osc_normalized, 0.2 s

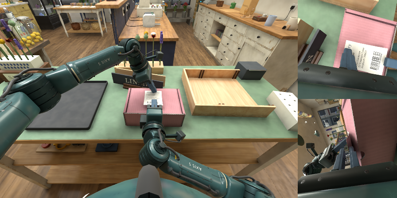R 464 -20 107, 99 -4 -13, -13 1 -99, 13. L 567 -22 99, 1 -43 -90, -100 2 -3, 0. Base. Head 0 42. Camera 112 0 456, 74 0 -67, 0 -100 0

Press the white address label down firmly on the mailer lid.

[-0.094, 0.006, 0.010, 0.000, 0.000, 0.000, 0.76, 0.000, 0.000, 0.000, 0.000, 0.000, 0.000, 1.00, 0.000, 0.000, 0.000, 0.000, 0.000]
